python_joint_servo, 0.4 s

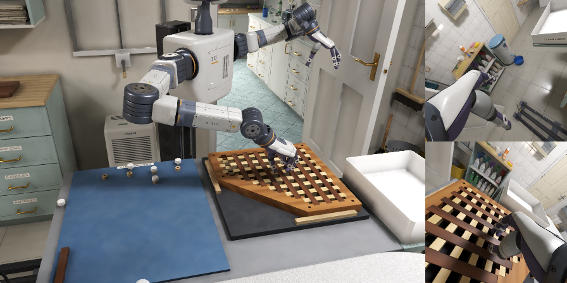R joints 93 67 -103 105 100 -39 -12, 545 -244 76, 1 10 -100, 70 71 7, 24, tips 15 27 125, 24 66 126, 7 67 125, -10 43 56, -22 42 51. L joints 104 71 -73 129 77 -100 70, 451 300 279, 0 0 -100, -96 -30 0, 96, tips 15 12 123, 21 -106 124, 4 -106 125, -13 -107 122, -28 -104 102. Torso joints 678. Base. Camera 921 -1163 700, -51 72 -48, 81 58 1
right.servo_j([1.623, 1.161, -1.804, 1.837, 1.746, -0.684, -0.213])
right.gripper.move(0.024)
right.move_thumb(0.015, 0.027, 0.125)
right.move_index(0.024, 0.066, 0.126)
right.move_middle(0.007, 0.067, 0.125)
right.move_ring(-0.010, 0.043, 0.056)
right.move_little(-0.022, 0.042, 0.051)
left.servo_j([1.819, 1.237, -1.271, 2.249, 1.338, -1.748, 1.224])
left.gripper.move(0.096)
left.move_thumb(0.015, 0.012, 0.123)
left.move_index(0.021, -0.106, 0.124)
left.move_middle(0.004, -0.106, 0.125)
left.move_ring(-0.013, -0.107, 0.122)
left.move_little(-0.028, -0.104, 0.102)
torso.move(0.678)
base.move(0.000, 0.000, 0.000)

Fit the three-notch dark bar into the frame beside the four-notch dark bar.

right.servo_j([1.673, 1.350, -1.817, 1.978, 1.501, -0.720, 0.149])
right.move_middle(0.007, 0.066, 0.125)
right.move_ring(-0.010, 0.040, 0.064)
right.move_little(-0.021, 0.039, 0.059)
left.servo_j([1.818, 1.238, -1.271, 2.248, 1.338, -1.747, 1.223])
